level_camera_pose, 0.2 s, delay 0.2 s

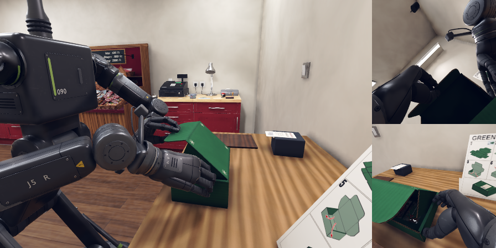R 4 256 434, 16 78 61, 98 -6 -17, 73, tips 15 3 124, 23 91 125, 4 91 125, -12 92 122, -27 93 108. L -37 172 561, 97 -3 -24, 9 97 21, 0, tips 17 -38 125, 21 -55 127, 4 -51 124, -13 -47 121, -28 -48 109. Base. Camera 1189, 0 25 97, 100 2 0
R501564359516578561598494483073t500500500i500500500m500500500r500500500l500500500 L491543390597497476509597521000t500500500i500500500m500500500r500500500l500500500 B500500500

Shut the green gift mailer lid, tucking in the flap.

R501566359513578561599497483073t499500500i494500500r500501499 L489538393596511476495597524014t499509500i500487500m499489501r500487500l499484501
